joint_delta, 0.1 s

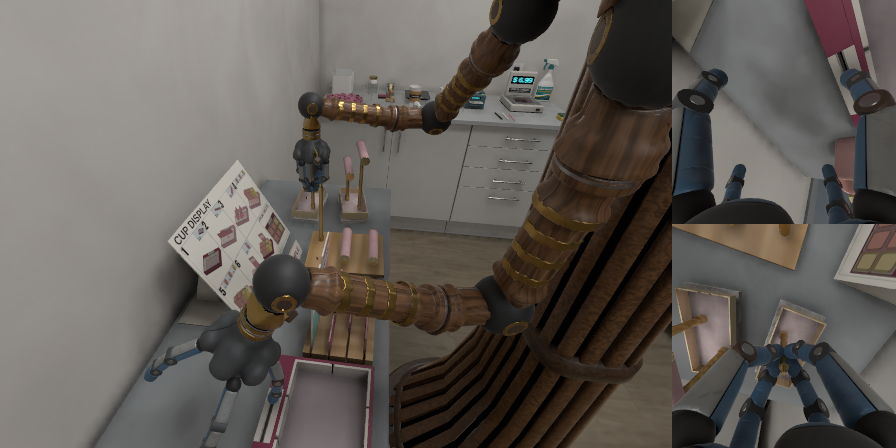R joints 79 44 -88 103 45 -100 44, 581 -430 120, 0 1 -100, 91 -42 0, 7, tips 0 -14 178, 13 0 179, 0 13 178, -13 0 179. L joints 78 -10 -60 120 -4 -87 -7, 604 338 118, 46 8 -88, -86 -22 -47, 195, tips 0 110 179, 110 0 179, 0 -110 179, -110 0 179. Torso joints 542. Base. Camera 352 667 719, 11 -82 -56, -99 -14 2

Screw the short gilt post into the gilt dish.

R491448549502447459721493t500515491i477499485m501479487r523500486 L500501499501500499501500m500500500r500500500 T499 B500500500
